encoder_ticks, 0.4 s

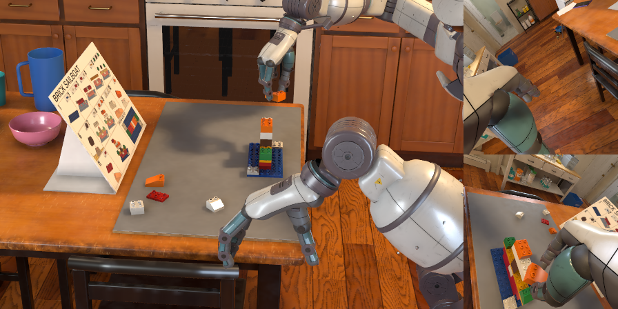R joints 125 75 -77 126 93 -64 7, 618 -247 192, -1 0 -100, 71 71 -1, 12, tips 21 36 153, 24 81 155, 8 55 79. L joints 44 71 25 110 72 -90 11, 621 594 229, 0 0 -100, -100 0 0, 119, tips 21 13 152, 30 -130 154, 6 -130 154. Torso joints 284. Base. Camera 632 1672 969, 5 -89 -45, -100 -6 1
3470,2898,1171,3481,3105,1325,2133,12,21,36,153,24,81,155,8,55,79,2545,2853,2330,3302,2870,1019,2177,119,21,13,152,30,-130,154,6,-130,154,284,0,0,2048

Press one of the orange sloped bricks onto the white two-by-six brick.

3529,2818,1157,3544,2868,1154,2666,0,23,56,148,27,59,149,8,54,79,2547,2854,2331,3302,2872,1019,2177,119,21,13,152,30,-130,154,6,-130,154,282,0,0,2048
